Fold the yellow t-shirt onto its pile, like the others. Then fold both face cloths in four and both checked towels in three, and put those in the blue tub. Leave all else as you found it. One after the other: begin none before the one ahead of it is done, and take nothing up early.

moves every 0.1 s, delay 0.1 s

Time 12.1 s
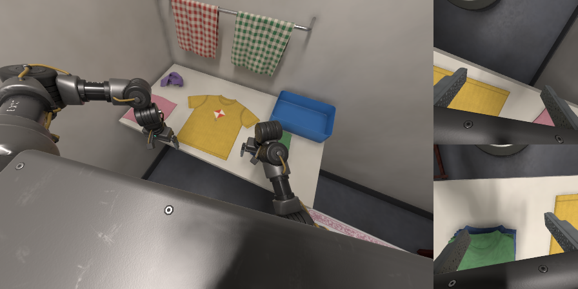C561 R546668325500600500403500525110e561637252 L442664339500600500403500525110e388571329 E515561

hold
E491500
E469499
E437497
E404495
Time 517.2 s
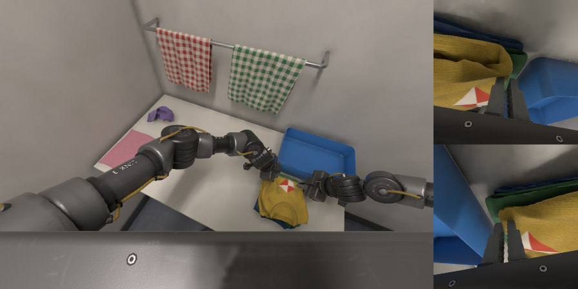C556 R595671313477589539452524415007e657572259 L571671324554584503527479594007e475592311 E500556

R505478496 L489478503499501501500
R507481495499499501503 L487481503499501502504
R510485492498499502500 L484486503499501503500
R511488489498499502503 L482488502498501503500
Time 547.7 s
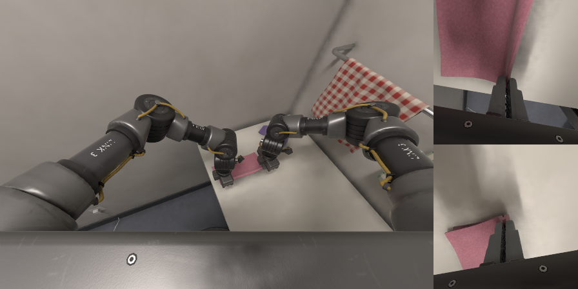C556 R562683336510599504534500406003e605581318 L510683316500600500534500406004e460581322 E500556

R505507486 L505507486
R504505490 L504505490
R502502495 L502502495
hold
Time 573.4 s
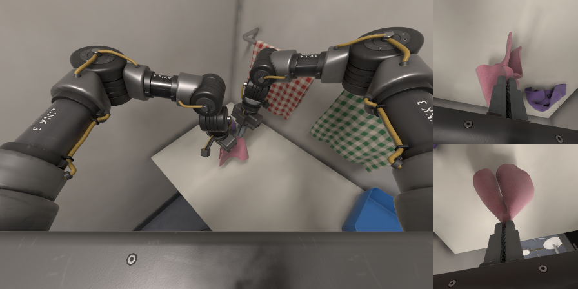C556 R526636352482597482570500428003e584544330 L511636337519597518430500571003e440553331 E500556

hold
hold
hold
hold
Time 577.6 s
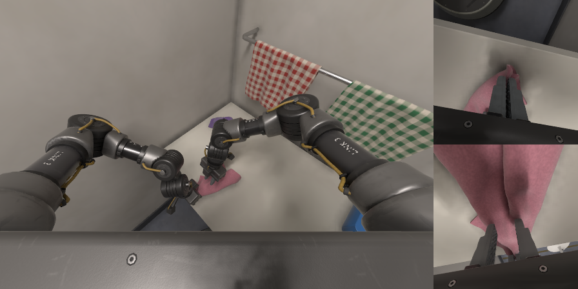C556 R493679319482597482570500428027e558580326 L479680304518597518430500572003e412590317 E500556

hold
hold
R502495501501500500500
R504489503501499499500
R506484506501500498500
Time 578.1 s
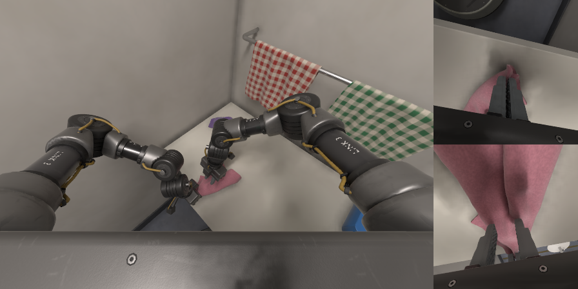C556 R494677319482597483570500429027e559578327 L479680304518597518430500572003e412590317 E500556

R508482507502500498500
R511483510502500498500
R513486512502500498500
R515488513502500497500
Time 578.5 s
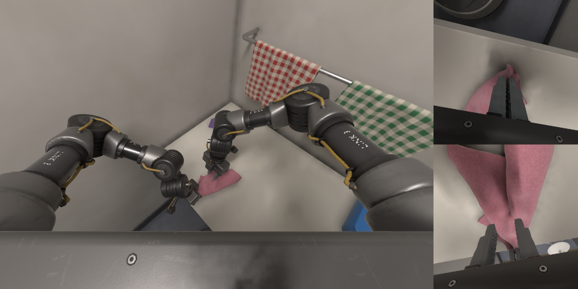C556 R499670324485598486570500429027e562572329 L479680304518597518430500572003e412590317 E500556

R516490514502500497503
R518491515503500497500
R520493516503500497500
R522494517502500498500
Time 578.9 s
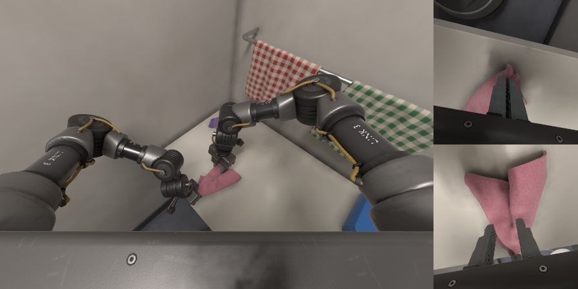C556 R507666330489599490570500429030e567567330 L479680304518597518430500572003e412590317 E500556

R523495517502499498500
R522496517502500498500
R520497516502500498500e510490501
R517499513502500498500
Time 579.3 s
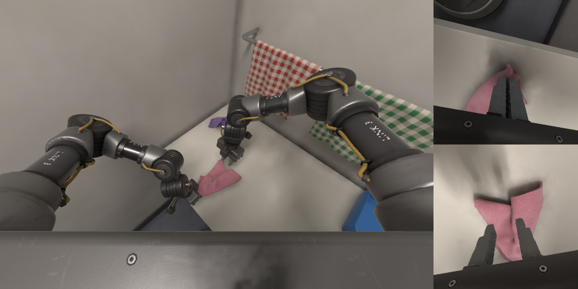C556 R516664338492599493570500429030e572563330 L479680304518597518430500572003e412590317 E500556

R512500509
R506499505
hold
R500500500
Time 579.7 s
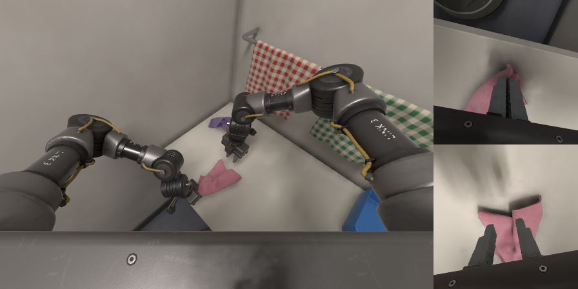C556 R519664340493600494570500429030e574562330 L479680304518597518430500572003e412590317 E500556

hold
L500500500500500500528
hold
hold
L500499500
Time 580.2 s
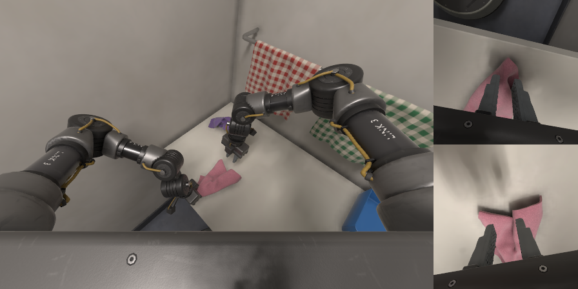C556 R519664340493600494570500429030e574562330 L479680304518597518430500572031e412590317 E500556

hold
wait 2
L500499500
hold
hold
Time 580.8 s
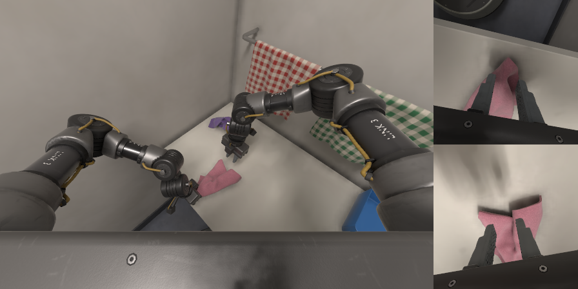C556 R519664340493600494570500429030e574562330 L479680304518597518430500572031e412590317 E500556

hold
R501500498501500500500 L500494500500503500500e503492504
R503500497502500500500 L500487500500506501500
R505500496503501500500 L500483501501509502500
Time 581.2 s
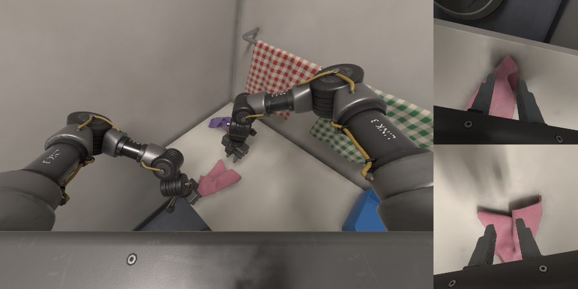C556 R520664340493600495570501429030e575562330 L479677304519597517433499575031e413587319 E500556

R505500495504501500500 L501483503501512503500
R504500495504500501500 L502485506500515502500
R504500496503500501500 L503489508499516500500
R504501496502500500500 L504492511499516499500
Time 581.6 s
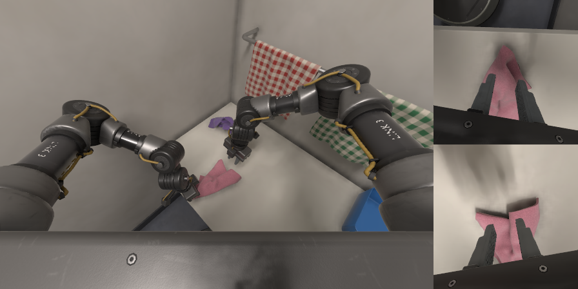C556 R522664338492600500570506429030e578562330 L479671307520597514450498587031e412580322 E500556

R503502496502500500500 L506493514499517499500
R503503497503500500500 L507494516498517499500
R503503497503500501500 L508494518498517499500
R503502498503500501500 L509494518499517500500
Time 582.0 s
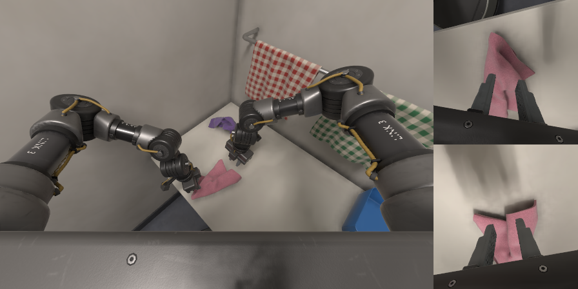C556 R523665336492600504570509429030e581563330 L482668314524597506474500597031e410576323 E500556

R503502497503500500500 L509496517499517500500e507487506
R502502497503500500500 L509497517499516499500
R502503497503500501500 L508498516498517499500
R502503497 L507498514499517499500
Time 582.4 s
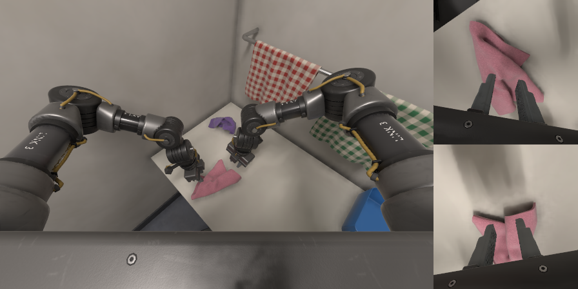C556 R524666335491599509570513429030e582564329 L486667321525597498500503600031e414572325 E500556

R502502498502500501500 L507499511501516499500
R502501498 L507500509502516499500
R502501497 L506500509502516499500
R502502498 L505500509502517498500
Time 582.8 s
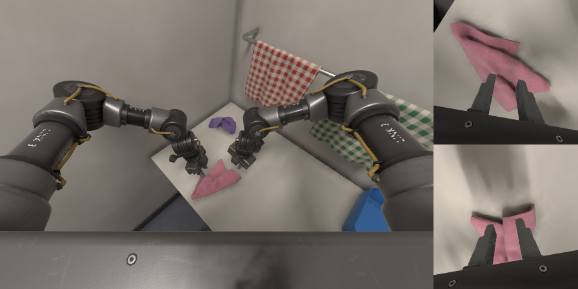C556 R525667334490599511569515430030e584565329 L489667325525597493524501597031e417570326 E500556

R502502498501500500500 L506500509503517498500
R502502497501500501500 L506500509503516498500
R503502497 L507500509503516498500e512492504
R503502497 L507500508503517498500e512492504
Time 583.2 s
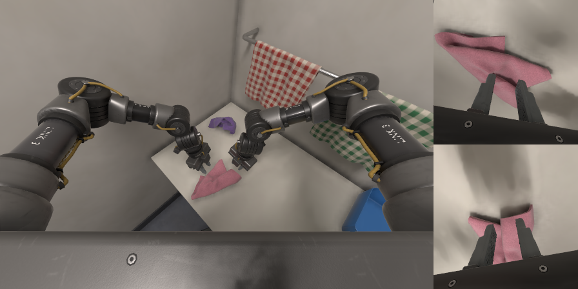C556 R526668333489599512569516430030e586566328 L492667329526596491548496588031e422568327 E500556

R502502497501500500500 L506499509503517498500
R502502498 L505500508502516498500
R502502498501501501500 L505500508502516498500
R502502497 L506501508503517499500
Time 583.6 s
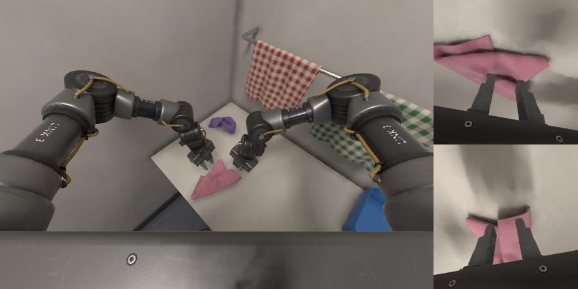C556 R527668332489599513569517430030e587567328 L494666333526596487568491573031e426565329 E500556

R502502497 L507500508503517499500
R502502497 L506500508503516498500
R502502497500499501500 L505501508503516498500
R501501497501499501500 L504502507502516498500
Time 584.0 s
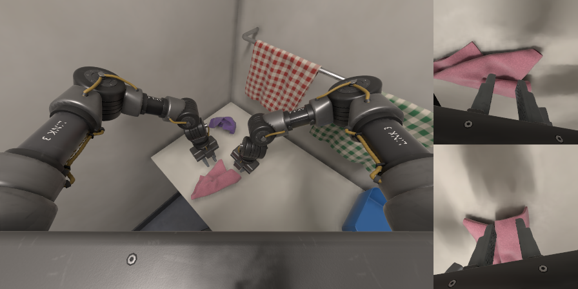C556 R528669331488598513569518430030e588568327 L496667337525596485584486553031e432564329 E500556

R502501498 L505501507502517498500
R502502498 L506500507503517498500
R502502498 L506501507503516498500
R501502497501500501500 L505502507503516498500
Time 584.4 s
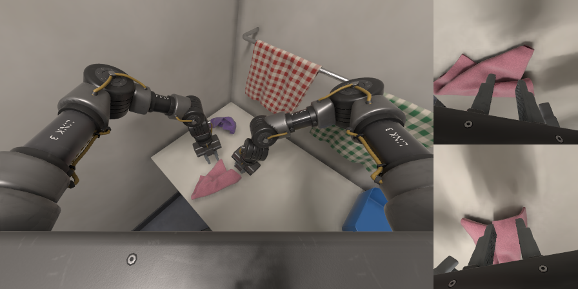C556 R528670330487598514569519430030e589569327 L499667340524596483594482530031e437563330 E500556

R501502497 L504502506503517499500
R501502497 L504501506503517499500
R501502498 L505502506503516498500e511503499
R501502498501500501500 L505502506503516498500
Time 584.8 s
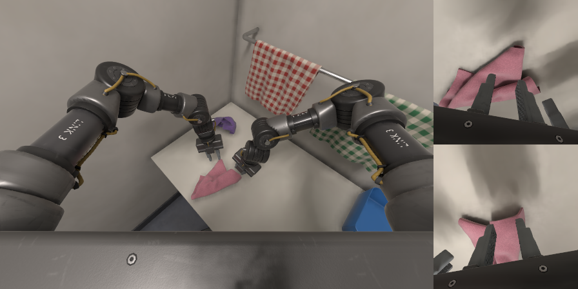C556 R529671329486598515569520430030e590570326 L501668343521596481598479504031e443562330 E500556

R501501498 L505503505502516498500
R502501497 L504503505502516498500e511505498
R502502498 L504503504503517498500e511507499
R501502498501500501500 L503503505503517499500e511506497
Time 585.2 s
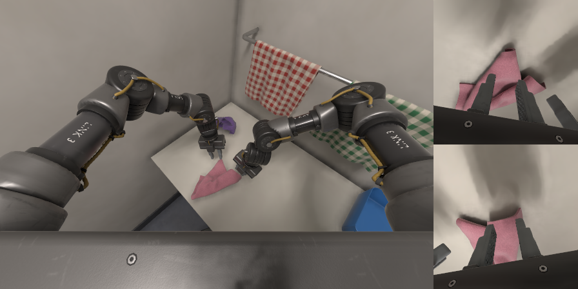C556 R530672328486598516569521430030e592571326 L503670345519596479595477479031e449564329 E500556

R501501498 L503503504503516499500e512506498
R501502497 L504504503503516498500e511505498
R501502498 L503504504503516498500e511506498
R501502498501500501500 L503504504502517498500e511507496
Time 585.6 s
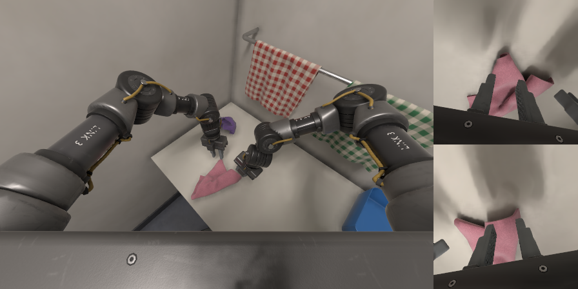C556 R530673327485597516568522431030e593572325 L504671347516596479586476455031e454567328 E500556

R501502498 L503504503502517498500e511508496
R500502498 L502505502503515499500e508507496
R500501498 L502504502503513499500e508506497
R500501498 L501503501502510499500
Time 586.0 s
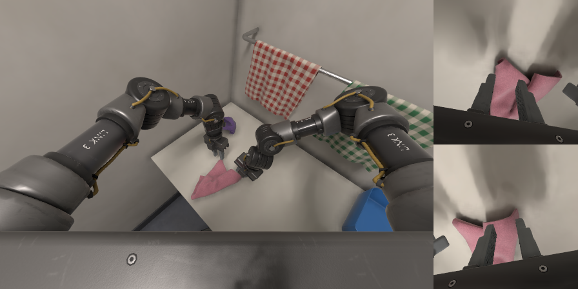C556 R530674326484597517568524431030e594573325 L505673348513597479573476436031e458570326 E500556

L501503501501507499500
hold
L500500500500501500500
hold
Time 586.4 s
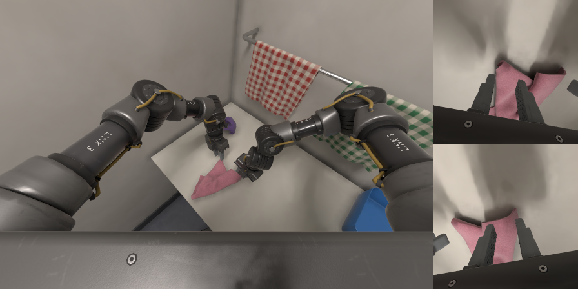C556 R530674326484597517568524431030e594573325 L505674348513597479568476431031e459570326 E500556

hold
R500503500 L500503500
R500506500 L501506500
R500510499 L501510500
R500513499501500501500 L501512500
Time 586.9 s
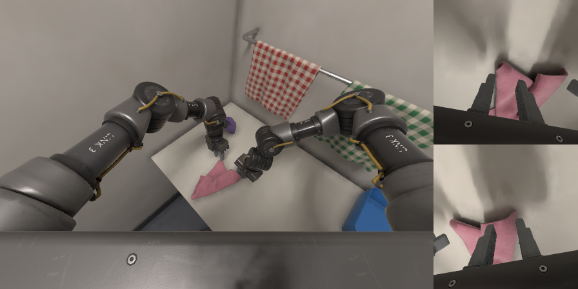C556 R530676326484597517568524431030e594575324 L506677348513597479568476431031e461572325 E500556

R500515499e500510497 L502515499e507517493
R500516499 L503516499e509519491
R499515499 L502516500
R500514499 L501514501
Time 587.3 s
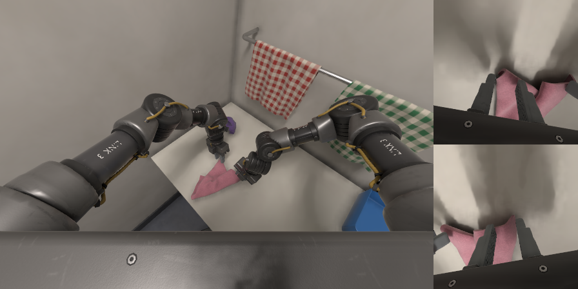C556 R530683326483597518568525431030e593580323 L507683348513597479568476431031e465579322 E500556

R500511499 L501511500
R500508499 L501507500
hold
L500501500
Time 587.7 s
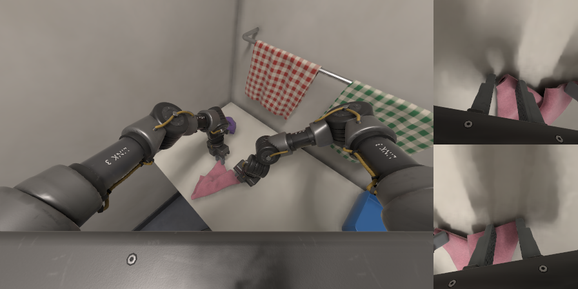C556 R530687326483597518568525431030e593582322 L507686348513597479568476431031e467582319 E500556

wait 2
R500500500
R500501500 L500501500
R500502500
R500503500 L500502500
